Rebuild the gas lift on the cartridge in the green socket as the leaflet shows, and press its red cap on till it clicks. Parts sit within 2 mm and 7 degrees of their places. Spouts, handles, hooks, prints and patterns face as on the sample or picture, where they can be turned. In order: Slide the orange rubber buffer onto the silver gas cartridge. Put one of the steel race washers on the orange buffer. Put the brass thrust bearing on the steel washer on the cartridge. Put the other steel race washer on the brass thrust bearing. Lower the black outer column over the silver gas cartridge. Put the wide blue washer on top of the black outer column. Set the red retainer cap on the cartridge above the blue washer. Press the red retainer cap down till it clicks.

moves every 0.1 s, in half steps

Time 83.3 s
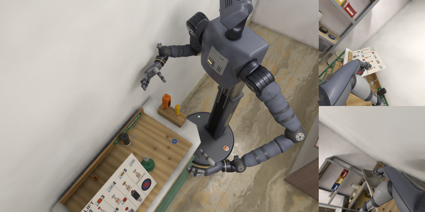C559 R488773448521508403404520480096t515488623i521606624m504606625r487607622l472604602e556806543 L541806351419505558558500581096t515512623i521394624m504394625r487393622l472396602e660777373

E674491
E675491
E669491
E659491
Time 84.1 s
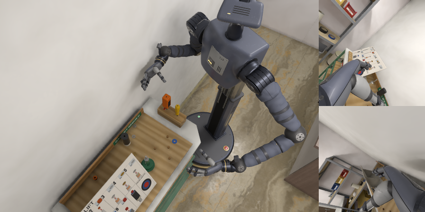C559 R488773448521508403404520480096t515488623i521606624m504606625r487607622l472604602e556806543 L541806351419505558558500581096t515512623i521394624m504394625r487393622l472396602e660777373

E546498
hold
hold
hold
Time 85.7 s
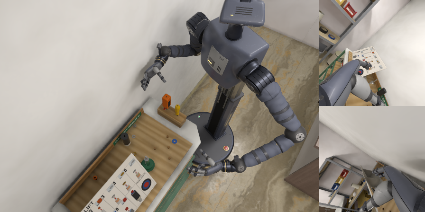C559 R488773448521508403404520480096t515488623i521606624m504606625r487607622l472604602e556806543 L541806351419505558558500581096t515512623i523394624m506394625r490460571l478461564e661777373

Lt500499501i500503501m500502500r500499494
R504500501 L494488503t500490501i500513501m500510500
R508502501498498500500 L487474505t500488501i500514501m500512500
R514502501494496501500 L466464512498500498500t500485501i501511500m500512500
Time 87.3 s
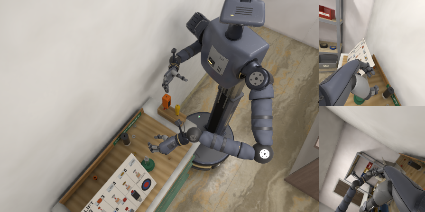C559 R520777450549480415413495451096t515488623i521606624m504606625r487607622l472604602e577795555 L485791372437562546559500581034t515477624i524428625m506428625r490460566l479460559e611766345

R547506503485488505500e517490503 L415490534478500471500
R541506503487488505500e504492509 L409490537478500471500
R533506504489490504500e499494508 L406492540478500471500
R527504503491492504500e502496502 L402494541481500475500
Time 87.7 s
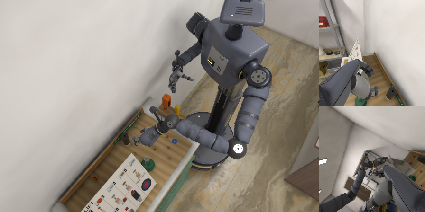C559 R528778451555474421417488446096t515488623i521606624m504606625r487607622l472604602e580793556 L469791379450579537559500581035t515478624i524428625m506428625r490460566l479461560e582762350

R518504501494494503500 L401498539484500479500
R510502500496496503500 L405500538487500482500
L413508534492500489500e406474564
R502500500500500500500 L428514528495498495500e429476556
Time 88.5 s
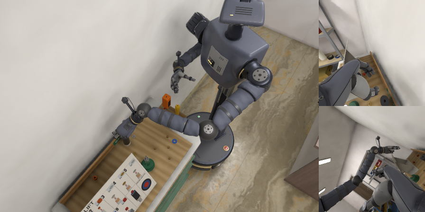C559 R531779451558472423418485444096t515488623i521606624m504606625r487607622l472604602e581793555 L442795389462588528559500581035t515478624i524428625m506428625r490460566l479461560e551755369

hold
hold
Le501510504
Le503530514
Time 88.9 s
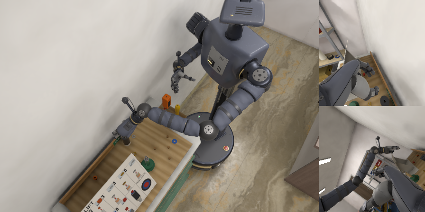C559 R531779451558472423418485444096t515488623i521606624m504606625r487607622l472604602e581793555 L441795389462588528559500581035t515478624i524428625m506428625r490460566l479461560e551756369

Le504548524
L500500500e503554530
Le503552536
Le501550540
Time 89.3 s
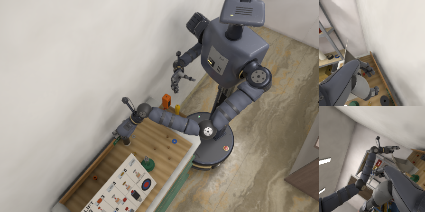C559 R531779451558472423418485444096t515488623i521606624m504606625r487607622l472604602e581793555 L442795389462588528559500581035t515478624i524428625m506428625r490460566l479461560e552767375

Le500546545
Le499544547
Le497540551
Le496536556
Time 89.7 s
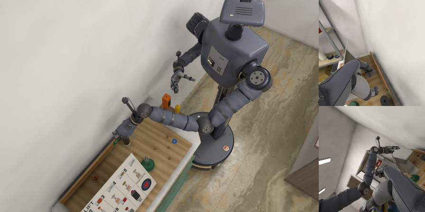C559 R531779451558472423418485444096t515488623i521606624m504606625r487607622l472604602e581793555 L442795389462588528559500581035t515478624i524428625m506428625r490460566l479461560e552776385

Le494530558
Le495524560
Le493520562
Le494512546
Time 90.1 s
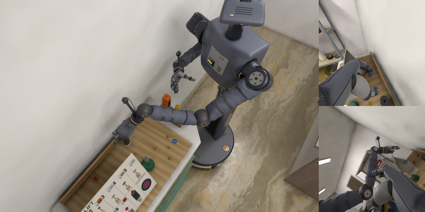C559 R531779451558472423418485444096t515488623i521606624m504606625r487607622l472604602e581793555 L442795389462588528559500581035t515478624i524428625m506428625r490460566l479461560e551782398

L500502500
hold
hold
hold
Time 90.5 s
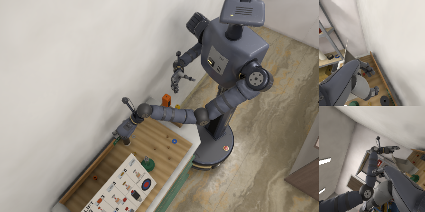C559 R531779451558472423418485444096t515488623i521606624m504606625r487607622l472604602e581793555 L442796389462588528559500581035t515478624i524428625m506428625r490460566l479461560e550782401

hold
L502498500
R500500502 B500500498
L502500498 B500500497
R498500502500502500500 L503500495 B500500495
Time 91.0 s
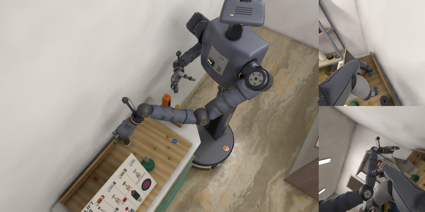C559 R531779451557472423418485444096t515488623i521606624m504606625r487607622l472604602e581793555 L441795389462588528559500581035t515478624i524428625m506428625r490460566l479461560e550782401

L503500493 B500500494
R501500504 L505500493500498500500 B500500492
R501500504 L506500489 B500500492
R498498502500502500500 L509500486500496500500 B500500490
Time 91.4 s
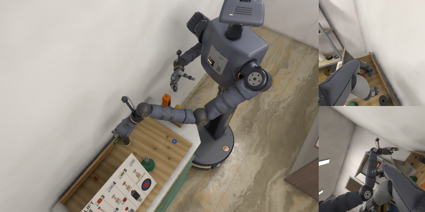C559 R530779454555472421416485447096t515488623i521606624m504606625r487607622l472604602e584792556 L441795391462588528560500580035t515478624i524428625m506428625r490460566l479461560e549783401

R500498502 L511500483 B500500489
R500500502 L512500481500496500500 B500500488
L513500476500496500500 B500500487
R499500502 L514500474500496500500 B500500486
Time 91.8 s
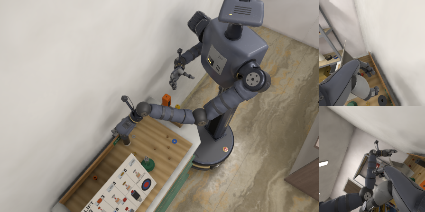C559 R530779456552472419414485450096t515488623i521606624m504606625r487607622l472604602e587792556 L440795392462588529560500580035t515478624i524428625m506428625r490460566l479461560e548784401

R499500502500502500500 L516500473500494500500 B500500485
R501500502 L517500471500494500500 B500500484
R501500504 L518500468500494500500 B500500482
L519500465500494500500 B500500481
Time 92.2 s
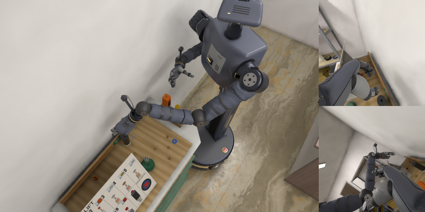C559 R529779459547472416412485455096t515488623i521606624m504606625r487607622l472604602e592792556 L440795393463588529561500579035t515478624i524428625m506428625r490460566l479461560e547786401

L521500465500494500500 B500500481
R499500503500502500500 L521500462500492500500 B500500481
L524500458499492498500 B500500480
L525500457499492498500 B500500478
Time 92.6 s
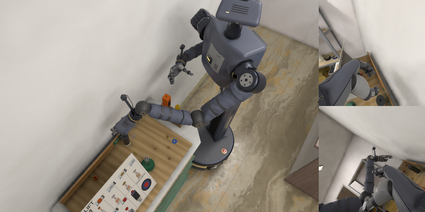C559 R528779464541472413409486461096t515488623i521606624m504606625r487607622l472604602e597791556 L439795394463588529561500579035t515478624i524428625m506428625r490460566l479461560e546788401

R501500502 L525500457500492500500 B500500477
L524500456500492500500 B500500477
L527500454500492500500 B500500477
L527500451500490500500 B500500477
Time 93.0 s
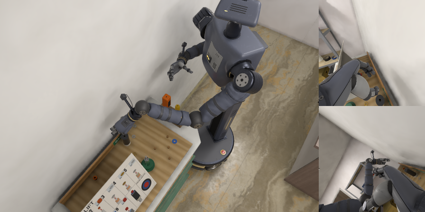C559 R527779469534472410406485469096t515488623i521606624m504606625r487607622l472604602e603791556 L439795395463588529562500578035t515478624i524428625m506428625r490460566l479461560e544790400

L528500450500490500500 B500500476
R500500500500502500500 L528500451500490500500 B500500476
R501500502 L529500450500490500500 B500500475
L528498450500492500500 B500500475
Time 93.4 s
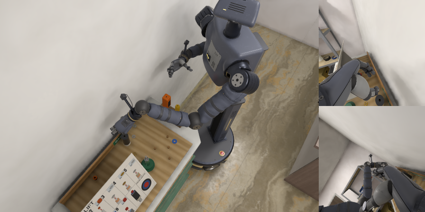C559 R526779475527472408404485476096t515488623i521606624m504606625r487607622l472604602e609791555 L438795395463588529562500579035t515478624i524428625m506428625r490460566l479461560e543793400

L529500448500492500500 B500500475
L529502446500490500500e523508471 B500500476
L528500446500490500500 B500500476
L530500446499490498500 B500500476
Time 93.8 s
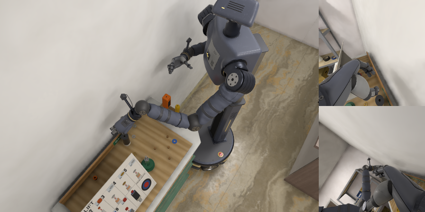C559 R527779479521472406403485483096t515488623i521606624m504606625r487607622l472604602e615791553 L438795395463588529562500578035t515478624i524428625m506428625r490460566l479461560e541795398

L530500450499490498500 B500500475
L529500449500490500500 B500500476
L529500451500490500500 B500500476
L530500449500490500500 B500500477
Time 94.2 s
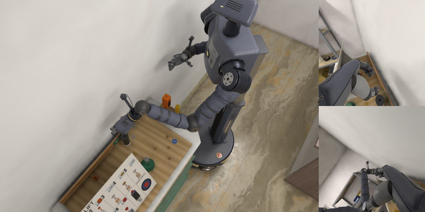C559 R527779485513472405401485491096t515488623i521606624m504606625r487607622l472604602e621791551 L438795395463588529562500578035t515478624i524428625m506428625r490460566l479461560e540796398

L529502448500490500500 B500500477
R499498498 L527500451500490500500 B500500478
R499498498500498500500 L526498453500492500500 B500500478
L527500454500492500500 B500500479
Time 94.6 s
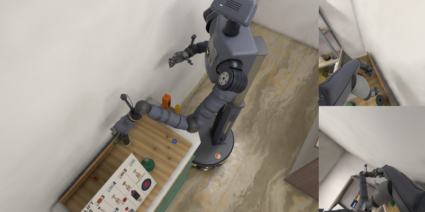C559 R528779489507472404401486497096t515488623i521606624m504606625r487607622l472604602e626791550 L439795395463588529562500578035t515478624i524428625m506428625r490460566l479461560e539798397

L526500454500490500500 B500500480
R500500497 L525500453500490500500e521504476 B500500481
L524500456500492500500 B500500482
R500500497 L524500458499494499500 B500500483
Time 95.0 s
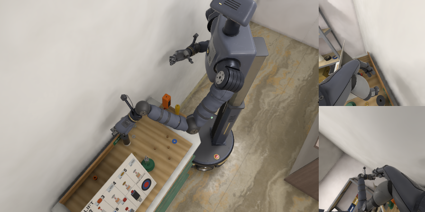C559 R528779492502472404401486502096t515488623i521606624m504606625r487607622l472604602e630791548 L439795394463588529561500579035t515478624i524428625m506428625r490460566l479461560e539799396

L522500462499494499500 B500500483
R499500499500498500500 L520500463500492500500 B500500484
L518500467500492500500 B500500486
R499500499 L519500468500494500500 B500500487
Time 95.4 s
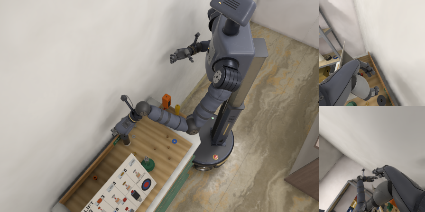C559 R529779495498472404401485507096t515488623i521606624m504606625r487607622l472604602e633792546 L439795393463588529561500579035t515478624i524428625m506428625r490460566l479461560e539800396

R500500497 L519500468500494500500 B500500488
R500500497 L517500469500494500500 B500500489
R500500497500498500500 L516500474500496500500 B500500490
L513500479500496500500 B500500491
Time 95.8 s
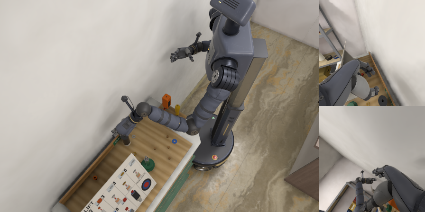C559 R530779497495472404402485509096t515488623i521606624m504606625r487607622l472604602e634792545 L440795391463588528560500580035t515478624i524428625m506428625r490460566l479461560e539801395

R498500499 L511500481500496500500 B500500493
R500500497 L510500482 B500500494
R498500496500498500500 L509500484500498500500 B500500496
L507500485500496500500 B500500497
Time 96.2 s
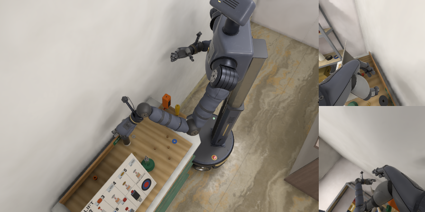C559 R530779498494472404402485510096t515488623i521606624m504606625r487607622l472604602e635792545 L441795390462588528560500580035t515478624i524428625m506428625r490460566l479461560e540801395

R500500497 L506500490
R500500497 L506500492 B500500499
R500500497500498500500 L505498494500498500500 B500500499
R500500500 L504498493 B500500498
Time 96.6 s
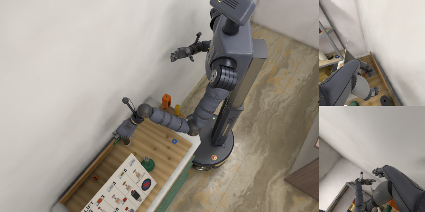C559 R530779497495472404402486510096t515488623i521606624m504606625r487607622l472604602e635793545 L442795389462588528559500581035t515478624i524428625m506428625r490460566l479461560e540801394

R500500503500500500500 L504500493e503498490 B500500496
R500500503500502500500 L504500493 B500500494
R502498501 L505500494500498500500 B500500493
R502498504 L508500491 B500500491
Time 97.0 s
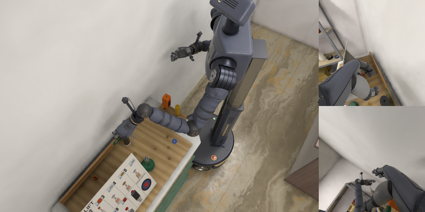C559 R530779499493472404402486512096t515488623i521606624m504606625r487607622l472604602e636793544 L441795390462588528559500580035t515478624i524428625m506428625r490460566l479461560e540801393

R502500504500502500500 L508502486500498500500 B500500490
R502502504 L510500485500496500500 B500500489
L510500480 B500500488
R502500501 L513498477498496499500 B500500487
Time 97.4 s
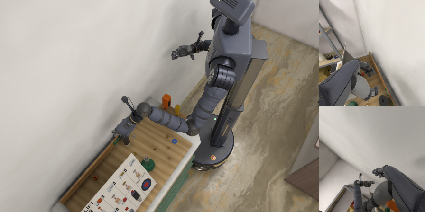C559 R531779502489472405402485516096t515488623i521606624m504606625r487607622l472604602e639792542 L440796391462588529560500580035t515478624i524428625m506428625r490460566l479461560e539801394

R502500501500502500500 L515498474498494499500 B500500486
R500500503 L517500473500494500500 B500500485
R500498503 L517502473500494500500 B500500484
L518500471500494500500 B500500483
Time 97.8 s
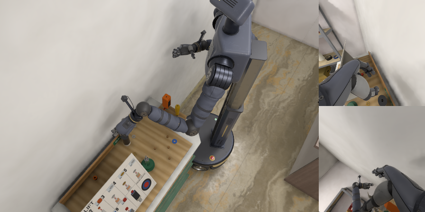C559 R533779505483472405403485521096t515488623i521606624m504606625r487607622l472604602e643792540 L440795392463588528560500580035t515478624i524428625m506428625r490460566l479461560e538802395

R502500501 L518500466500494500500 B500500483
L519500464500494500500 B500500483
L520500465500494500500 B500500483
L522500464500494500500 B500500482
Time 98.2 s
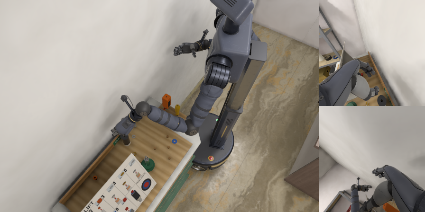C559 R535779508478472406405486526096t515488623i521606624m504606625r487607622l472604602e646792537 L440796393463588529561500579035t515478624i524428625m506428625r490460566l479461560e538802395

R501500503 L522500464500494500500e520498482 B500500482
L521500464500492500500 B500500483
R500500500 L521498464500492500500 B500500483
L519500465500494500500 B500500483
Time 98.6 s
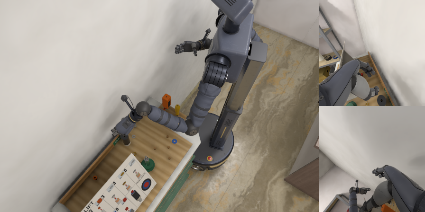C559 R537779511474472408406485531096t515488623i521606624m504606625r487607622l472604602e649792535 L440795393463588529561500579035t515478624i524428625m506428625r490460566l479461560e538802395

L519500465500494500500 B500500484
L520500465500492500500 B500500485
R498500499 L520500465500492500500 B500500486
L519500469498494499500 B500500486
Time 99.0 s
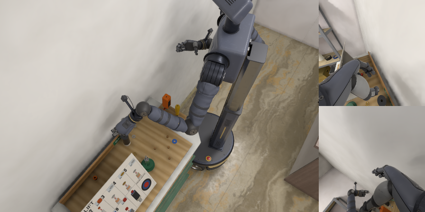C559 R538779514469472409408485536096t515488623i521606624m504606625r487607622l472604602e652792532 L440795392462588529560500580035t515478624i524428625m506428625r490460566l479461560e538802396

R499500497 L518500471498494499500 B500500487
L515500472 B500500488
R499500497500498500500 L514500473500496500500 B500500490
L513498475500494500500e514498489 B500500492
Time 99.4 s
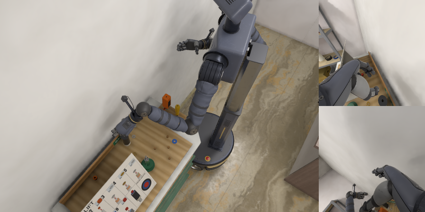C559 R539779516466472410409485539096t515488623i521606624m504606625r487607622l472604602e653792530 L440795391463588528561500580035t515478624i524428625m506428625r490460566l479461560e538802397

R499500497 L514500478 B500500493
R499500497 L510500481500496500500 B500500494
L508500486 B500500495
R498500499500498500500 L507500488500498500500 B500500497
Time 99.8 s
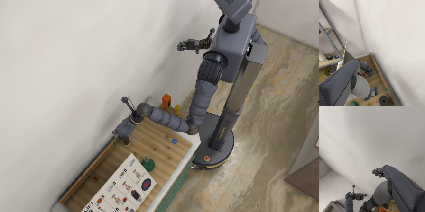C559 R540779516465472410409485540096t515488623i521606624m504606625r487607622l472604602e654792529 L441795390462588528560500580035t515478624i524428625m506428625r490460566l479461560e539802396

R496500498 L506500490500498500500
R497500497500498500500 L505500493
L504500495500498500500
L502500494
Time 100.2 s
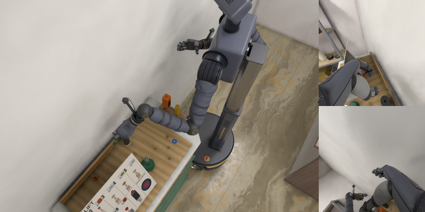C559 R539779516466472410409486539096t515488623i521606624m504606625r487607622l472604602e654793529 L442795389462588528559500581035t515478624i524428625m506428625r490460566l479461560e539802396

hold
hold
hold
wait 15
R500504500 L500504500
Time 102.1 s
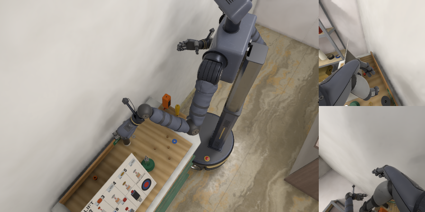C559 R539779516466472410409485539096t515488623i521606624m504606625r487607622l472604602e654793530 L442795388462588527558500581035t515478624i524428625m506428625r490460566l479461560e540802396

R500512500e500512500 L500512500e500512500
R500524500e500528500 L500524500e498526499
R500536500e500538500 L500536500e498538499
R500546500e500542500 L500546500e504542502
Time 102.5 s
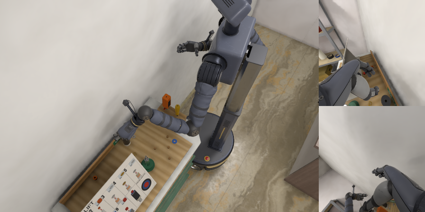C559 R539783516466472410409485539096t515488623i521606624m504606625r487607622l472604602e654798529 L442800388462588527558500581035t515478624i524428625m506428625r490460566l479461560e540807396

R500552500e499542497 L500552500e507544503
R500548500e499542497 L500546500e503542503
R500542500e500540500 L502542501e500542500
R500538500e500542500 L502540501e500542500
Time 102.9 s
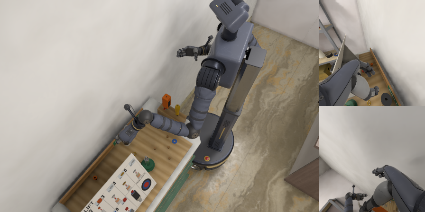C559 R539795516466472410409485539096t515488623i521606624m504606625r487607622l472604602e653807529 L442811388462588527558500581035t515478624i524428625m506428625r490460566l479461560e541817396

R500540500e500542500 L500540500e500542500
R499542502e500540500 L500540500e500540500
R499540502e500540500 L500540500e500540500
R502538501e500540500 L500540500e500540500
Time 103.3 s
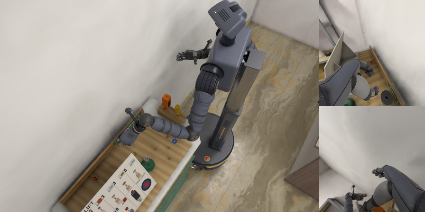C559 R539803516466472410409485539096t515488623i521606624m504606625r487607622l472604602e653816529 L442819388462588527558500581035t515478624i524428625m506428625r490460566l479461560e541826396

R502538501e502540501 L500540500e498540499
R500540500e502540501 L500538500e498540499
R500540500e500540500 L500540500e500540500
R500538500e500540500 L500538500e500540500
